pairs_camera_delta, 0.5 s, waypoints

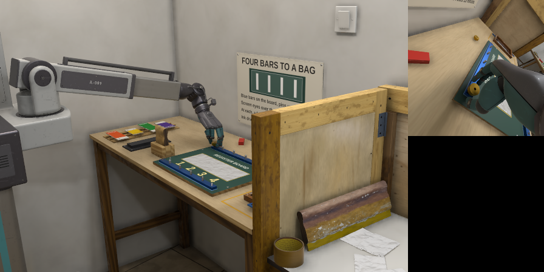R 47 27 1969, 4 96 29, 58 22 -78, 40, tips 15 20 122, 24 75 123, 7 75 123, -8 30 75, -18 31 67. Base. Camera 645, -4 -96 -29

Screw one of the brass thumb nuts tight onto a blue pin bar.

position x=-1 y=+0 z=+0 rotation rx=-2.2 ry=-54.2 rz=-17.0 grip=+1 thumb thumb_x=+0 thumb_y=+0 thumb_z=+0 index index_x=+0 index_y=+0 index_z=+0 middle middle_x=+0 middle_y=-1 middle_z=+0 ring ring_x=+0 ring_y=+1 ring_z=+2 little little_x=+0 little_y=+0 little_z=+3 | base forward=+0 left=+0 turn_left=+0.0
